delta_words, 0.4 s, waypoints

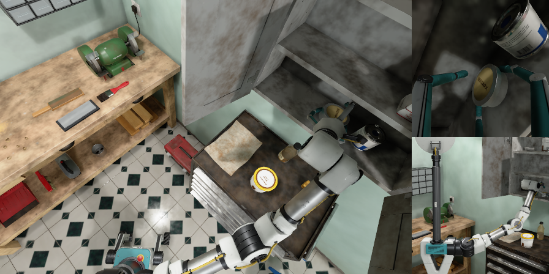R 525 541 391, 65 34 67, -24 94 -25, 85, tips 0 -39 199, 49 24 199, -48 23 200. Base. Camera 1950, 9 89 45, 100 -10 0

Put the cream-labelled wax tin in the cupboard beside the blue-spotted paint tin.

R down 1 tipaway 0 open 16t500479501i503506500m496507500 B500500500
